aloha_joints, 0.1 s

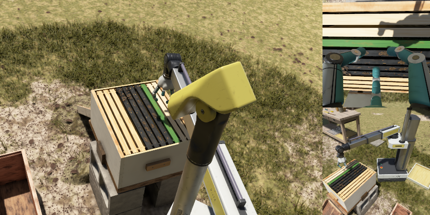R joints -37 210 214 2 -88 -162, 743 532 763, 1 6 -100, -95 -32 -3, 50, tips 0 -33 146, 29 17 147, -29 17 147. Torso joints 528. Camera -570 116 1894, 72 23 -66, 41 -90 14
[-0.643, 0.210, 0.214, 0.042, -1.529, -2.823, 0.35, 0.000, -0.033, 0.146, 0.029, 0.017, 0.147, -0.029, 0.017, 0.147, 0.528]

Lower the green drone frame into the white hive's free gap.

[-0.644, 0.210, 0.214, 0.041, -1.530, -2.822, 0.35, 0.000, -0.033, 0.147, 0.029, 0.017, 0.147, -0.030, 0.017, 0.147, 0.531]
